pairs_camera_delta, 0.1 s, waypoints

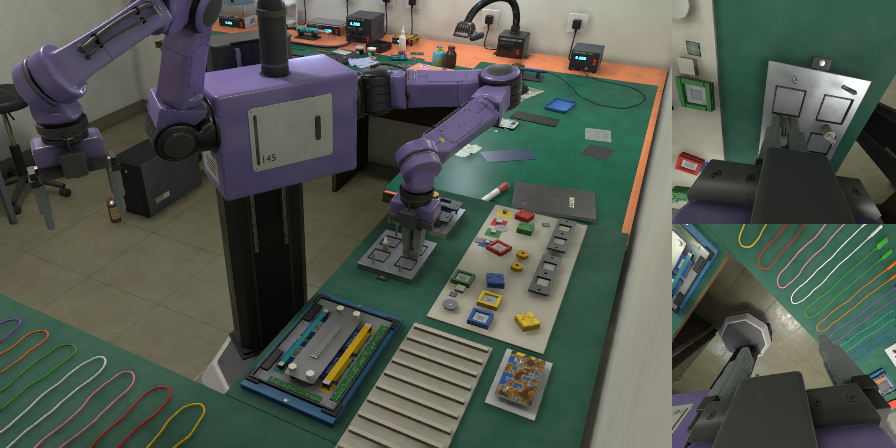R -390 -21 934, 1 85 53, -88 26 -40, 94. L 164 54 1290, 1 85 53, -88 -25 41, 13. Base. Camera 1563, -1 -85 -53

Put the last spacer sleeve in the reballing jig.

R: position x=+0 y=+0 z=+0 | L: position x=+0 y=+0 z=+0 grip=+10 | base forward=+0 left=+0 turn_left=+0.0
